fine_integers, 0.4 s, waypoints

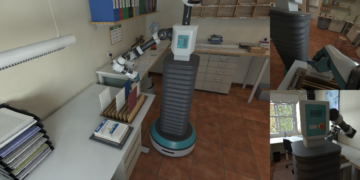R 280 -346 252, -47 18 -87, 11 98 14, 0, tips 15 39 124, 20 51 125, 4 52 125, -13 53 123, -28 55 110. Base. Camera 1414 114 864, -79 -34 -51, -38 93 -4
28039,-34555,25177,-962,-26330,-2234,0,1462,3877,12372,2016,5142,12468,388,5239,12523,-1350,5314,12260,-2824,5514,10972,0,0,0

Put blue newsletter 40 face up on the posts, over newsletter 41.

28108,-33879,31290,-909,-26303,-1596,0,1992,7233,10575,1975,3448,11658,488,4339,12023,-1150,4514,11960,-2688,5236,10869,-6,-9,-1
